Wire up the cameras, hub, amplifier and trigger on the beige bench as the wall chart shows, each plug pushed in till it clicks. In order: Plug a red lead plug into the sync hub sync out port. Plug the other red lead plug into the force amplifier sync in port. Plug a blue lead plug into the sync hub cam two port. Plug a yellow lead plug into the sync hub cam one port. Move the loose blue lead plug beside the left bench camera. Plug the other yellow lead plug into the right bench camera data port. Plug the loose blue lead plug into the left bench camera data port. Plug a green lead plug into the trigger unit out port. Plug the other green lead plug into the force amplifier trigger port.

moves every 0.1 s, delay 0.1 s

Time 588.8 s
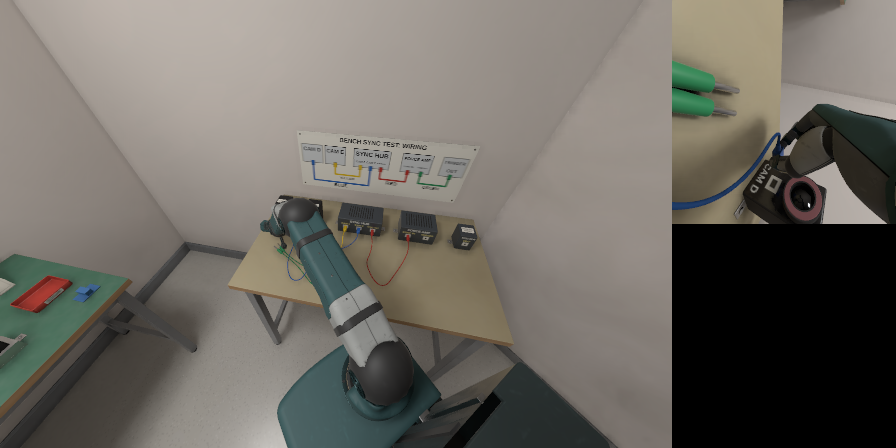C545 R425691441519563576402511515003t515535624i516562625m507544566e477590346 E468544

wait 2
R505500503501501500500
R510500507501502501500
R511501509501502501500
R508500508501502501500
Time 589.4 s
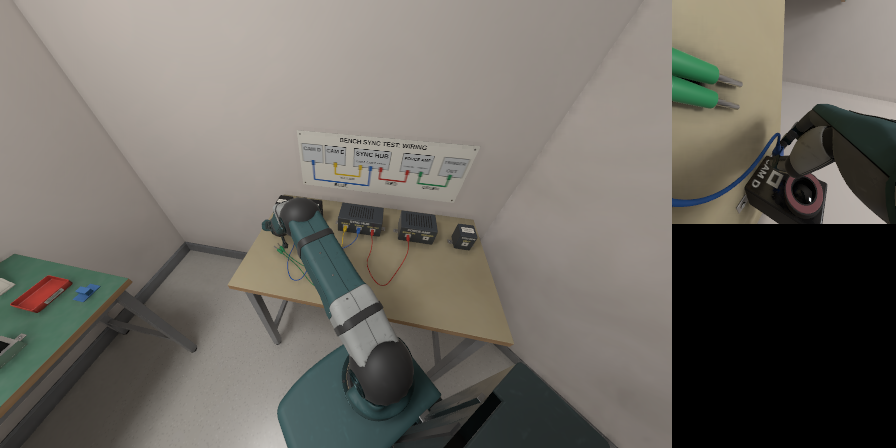C545 R428691442520562576402511517003t515535624i516562625m507544566e478590347 E468544

R505500508501501500500
R503500508
R502500505
hold
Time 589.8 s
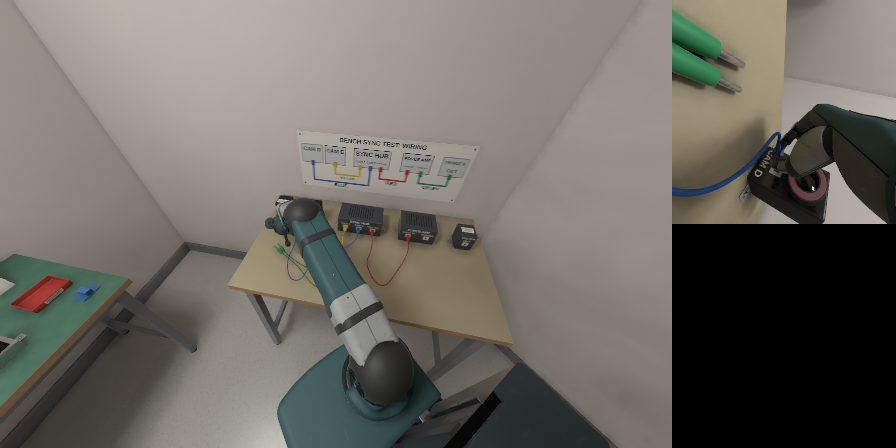C545 R430691445521561576402510518003t515535624i516562625m507544566e480592348 E468544

R500499500
hold
hold
R501501503500501501500
R501501505
